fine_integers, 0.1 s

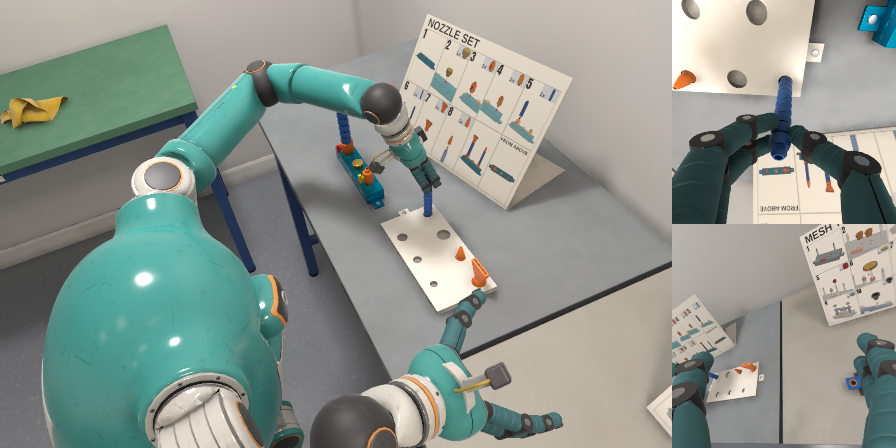R 388 -320 329, 83 25 -50, 2 -91 -42, 126, tips 0 -75 146, 12 74 147, -12 74 147. L 549 192 117, 35 0 -94, 0 100 0, 8, tips 0 12 144, 12 -13 146, -12 -13 146. Base. Camera 175 -558 885, 15 68 -72, 92 -36 -14
38764,-31953,32884,-24110,2609,-12960,12610,0,-7490,14558,1152,7362,14674,-1151,7362,14674,54901,19218,11718,-43,27867,-49,782,0,1216,14418,1152,-1250,14596,-1151,-1302,14610,0,0,0

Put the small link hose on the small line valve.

38750,-31954,32899,-24108,2608,-12964,12610,0,-7487,14560,1151,7360,14675,-1152,7360,14675,54608,19624,14919,-48,27854,-11,0,0,-1689,12632,1152,1162,13393,-1152,1050,13462,-1,5,1
